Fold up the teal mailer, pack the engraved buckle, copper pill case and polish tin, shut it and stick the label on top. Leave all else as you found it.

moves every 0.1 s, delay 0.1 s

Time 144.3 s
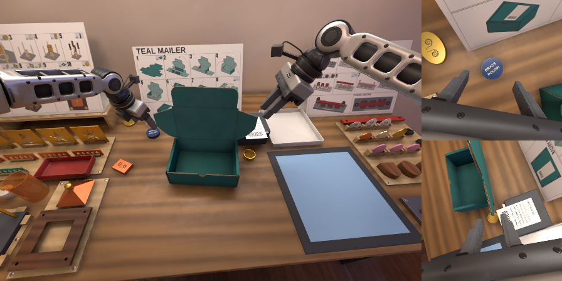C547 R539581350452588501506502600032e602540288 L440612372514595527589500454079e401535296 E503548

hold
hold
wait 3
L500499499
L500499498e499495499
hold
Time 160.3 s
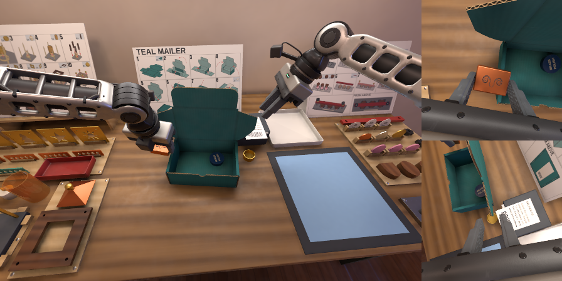C547 R539582350452588501506502600029e602540288 L470603333501596529599504483057e404527298 E503548

L561501490501495498500
L560500490501495498500
L558502489501495498500
L545508492501496498500
L530517495e532511506
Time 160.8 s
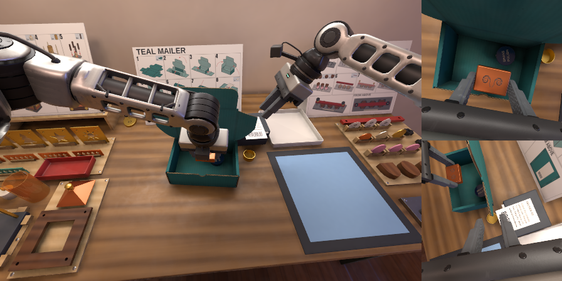C547 R539582350452588501506502600029e602540288 L500604327501595530600502492057e428530309 E503548

Re500500500 L515531498500499499500
L504541499
L499538500
L499531500
L500522500
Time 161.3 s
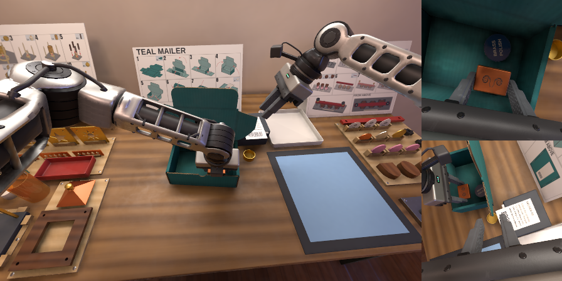C547 R539582350452588501506502600029e603540288 L506622327501595530600501494057e438540310 E503548

L500516499
L499509500
hold
hold
hold
L500499500500500500512
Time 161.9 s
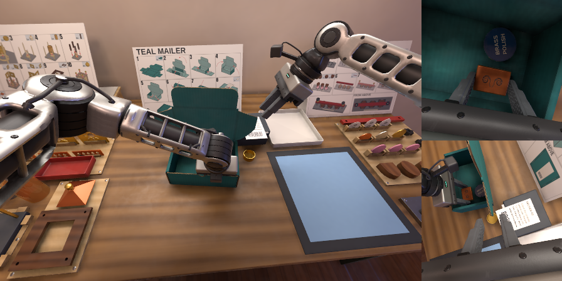C547 R539582350452588501506502600029e602540288 L505628327501595530600501494057e439545309 E503548

hold
hold
hold
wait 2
L500495500
L500484500
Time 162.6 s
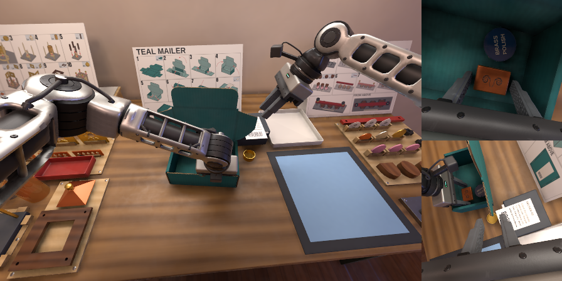C547 R539582350452588501506502600029e602540288 L505627327502595530600500494069e439544309 E503548

L500468500
L500452500e493470503
L496451501
L487463502
L471479505
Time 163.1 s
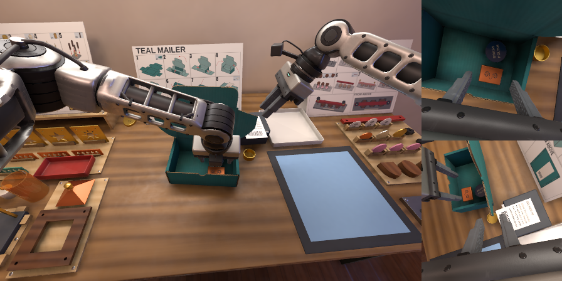C547 R539581350452588501506502600029e602540288 L503604327502595531600500493069e433530310 E503548

L453492508499500500500
L441498511499500500504e446491482
L435500511499500500500
L434499511499500500507
L434500511498500501500
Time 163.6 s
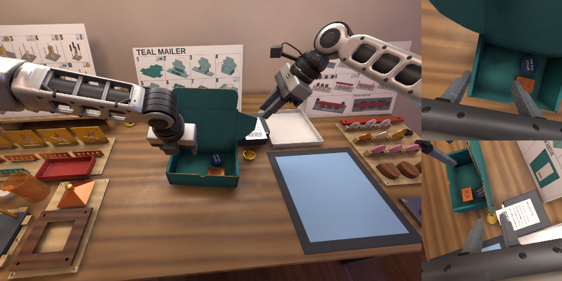C547 R539582350452588501506502600029e602540288 L475603332502596529600500493076e410528302 E503548

L436500515500498501503e460497467
L438500521502496501500
L445502531506492502500
L453505543512487503500
L461506552516483504500
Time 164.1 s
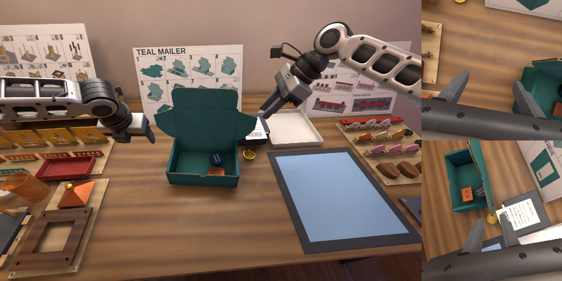C547 R539582350452588501506502600029e603541288 L441604345497594535600502503079e389528285 E503548

L465506557517481505500e512507514
Re500502500 L468506559518480505503e518509519
Re500501500 L469506559519480505500e522513521
L471508554518482504500e525517522
L476511546515485503500
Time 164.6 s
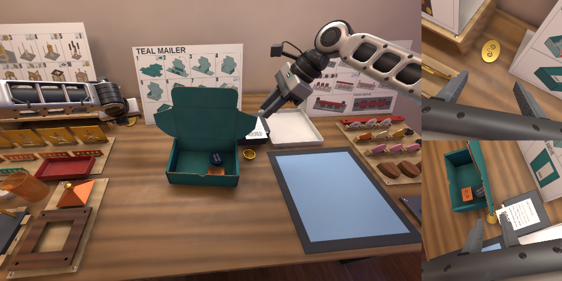C547 R539581350452588501506502600029e603540288 L422607376473577558592504539082e395533292 E503548

L484515531511489502500
L494518515
L501516504
hold
L502502500
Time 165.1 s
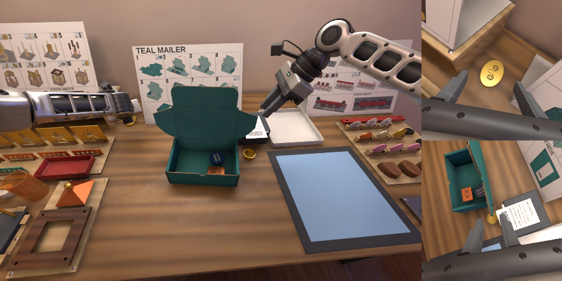C547 R539581350452588501506502600029e603540288 L415614387463569562586500551082e405541298 E503548

hold
hold
hold
L499507503
L497514507500500500494
L495519509
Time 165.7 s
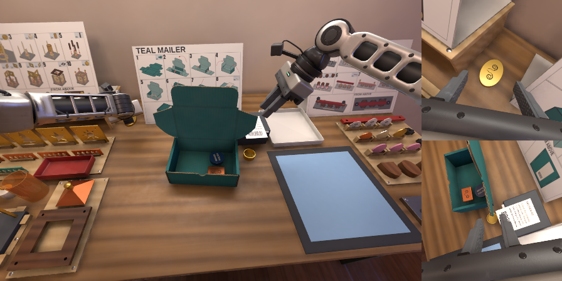C547 R539581350452588501506502600029e602540288 L415615388463569563586500551082e405542298 E503548

L494521510500500500490
L494518510
L495513510
L495509509e514507504
L496507507e513505505
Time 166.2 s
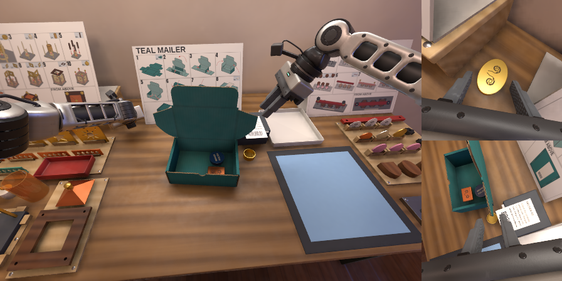C547 R539581350452588501506502600029e602540288 L412626394463569562586500551068e414550301 E503548

L498504504
L499502501500500500463
hold
hold
hold
